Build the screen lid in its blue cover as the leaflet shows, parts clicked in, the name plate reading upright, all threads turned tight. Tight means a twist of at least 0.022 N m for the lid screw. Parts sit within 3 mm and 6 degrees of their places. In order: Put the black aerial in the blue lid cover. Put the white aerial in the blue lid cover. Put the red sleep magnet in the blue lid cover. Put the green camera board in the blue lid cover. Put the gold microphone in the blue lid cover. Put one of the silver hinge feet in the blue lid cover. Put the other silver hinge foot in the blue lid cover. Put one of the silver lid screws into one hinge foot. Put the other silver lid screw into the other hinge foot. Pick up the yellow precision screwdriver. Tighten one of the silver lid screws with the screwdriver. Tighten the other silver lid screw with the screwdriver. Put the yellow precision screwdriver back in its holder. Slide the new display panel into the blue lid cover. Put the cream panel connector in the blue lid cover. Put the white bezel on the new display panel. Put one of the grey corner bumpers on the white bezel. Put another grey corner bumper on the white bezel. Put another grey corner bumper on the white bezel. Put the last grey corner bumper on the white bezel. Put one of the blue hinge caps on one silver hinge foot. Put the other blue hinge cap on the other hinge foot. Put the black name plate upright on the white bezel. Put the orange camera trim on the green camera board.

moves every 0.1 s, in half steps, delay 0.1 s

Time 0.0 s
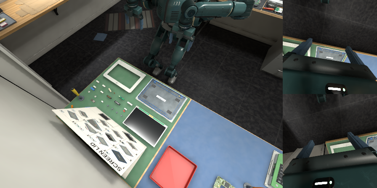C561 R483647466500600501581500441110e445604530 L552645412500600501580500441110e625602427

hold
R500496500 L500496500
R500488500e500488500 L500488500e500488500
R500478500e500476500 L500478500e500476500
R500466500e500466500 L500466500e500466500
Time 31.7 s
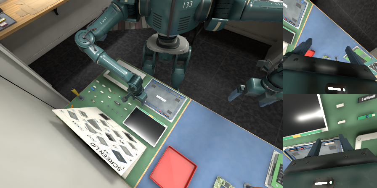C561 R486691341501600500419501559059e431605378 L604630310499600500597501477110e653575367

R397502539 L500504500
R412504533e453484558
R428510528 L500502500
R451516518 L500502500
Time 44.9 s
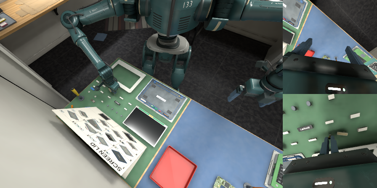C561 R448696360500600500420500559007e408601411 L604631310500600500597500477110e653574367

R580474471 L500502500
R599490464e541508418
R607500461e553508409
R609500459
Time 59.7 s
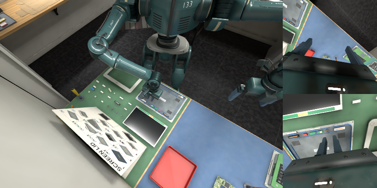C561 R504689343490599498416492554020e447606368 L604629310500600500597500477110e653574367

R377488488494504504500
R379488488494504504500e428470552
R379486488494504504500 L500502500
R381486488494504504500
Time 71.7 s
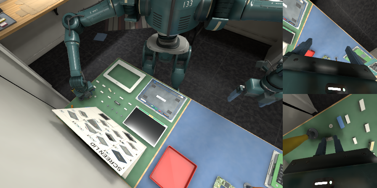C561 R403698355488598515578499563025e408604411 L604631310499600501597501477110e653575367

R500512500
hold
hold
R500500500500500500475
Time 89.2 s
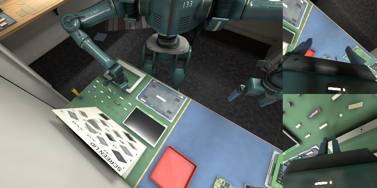C561 R461692359504600498442504582014e410599404 L604630310499600501597501477110e653574367

R382500510502510502500 L500502500
R380498508502512502500
R382498508502512502500
R382498510502512504500
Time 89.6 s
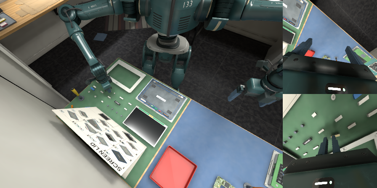C561 R435692361503600499450502586014e405597419 L604631310499600501597501477110e653574367

R388500509500510504500 L500502500
R396500507500510502500
R410504507500510502500
R428508506e498498502
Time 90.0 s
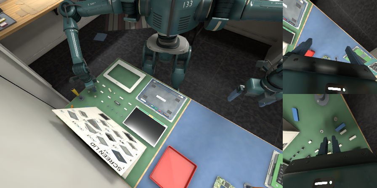C561 R411692363501600500457501590014e404597427 L604631310499600501597501477110e653574367

R450514504500504502500
R468516501 L500500500
R486512501
R496504500
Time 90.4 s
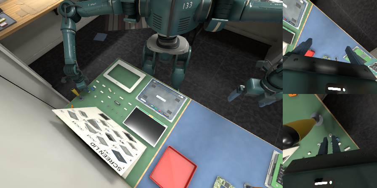C561 R399694364500600500460500592014e404597426 L604631310499600501597501477110e653575367

hold
hold
R500510500
R500518500
R502518500
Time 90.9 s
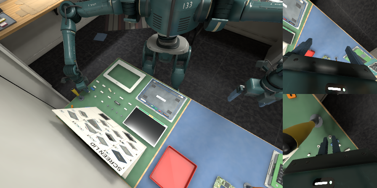C561 R399695364500600500460500592014e404598426 L604631310499600501597501477110e653575367

R502512500
R500506500
hold
hold
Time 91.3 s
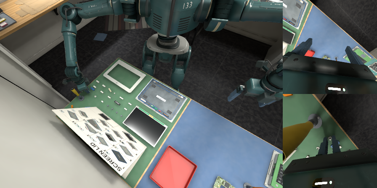C561 R399698364500600500460500592014e404599424 L604631310499600501597501477110e653575367

R500500500500500498496
hold
R500500500500500500497
hold
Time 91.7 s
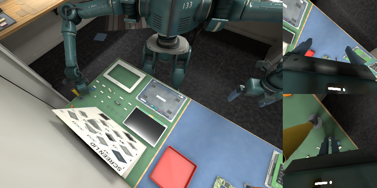C561 R399698364501600500460500592006e404599424 L604631310499600501597501477110e653575367

R500500500500500500497
hold
hold
R500500500500500500505
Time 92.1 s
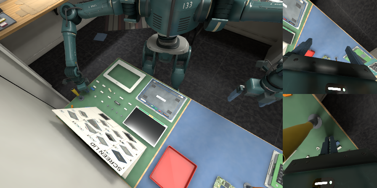C561 R399698364501600500460500592004e404599424 L604631310499600501597501477110e653575367

hold
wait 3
R500492500
R504484500500498500500
R524466502500496500500
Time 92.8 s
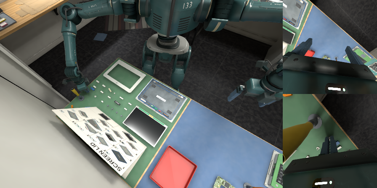C561 R399698364501600500460500592004e404599424 L604631310500600501597501477110e653575367

R551460508502494502500
R583474511502490502500
R609492513502486502500
R622502514502484502500e502496480
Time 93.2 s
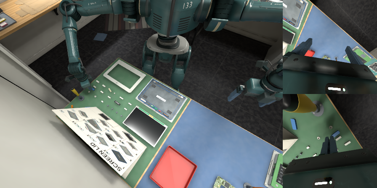C561 R409691365500600501456499590004e403596429 L604631310499600501597501477110e653575367

R624504514502484502500e505498465
R624502514502484500500e508502455
R624502516504484500500e511508445
R624502514502484500500e517510434
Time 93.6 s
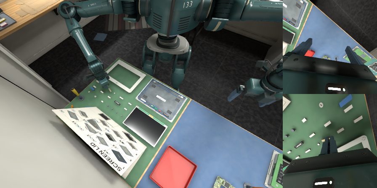C561 R432692368498600502447497585004e404596422 L604631310499600501597501477110e653574367

R622502516502486502500e524512424
R622502516502486502500e533518415
R624502514502484500500e545524408
R622502514502484500500e558526403
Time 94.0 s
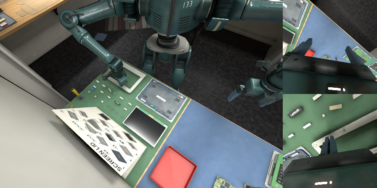C561 R462692372496600503436495577004e410599406 L604631310500600500597501477110e653574367

R622502514502484502500e568528402
R622502514502484502500e579534407
R622502514504484500500e589534414
R618502514504486500500e596532424
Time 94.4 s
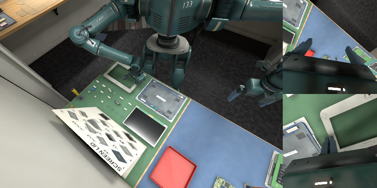C561 R489693375494600504427493568004e425606384 L604631310500600500597501477110e653574367

R609502513502486500500e597532438
R595506512502488500500e588528453
R577510510502492500500
R553516506500496500500
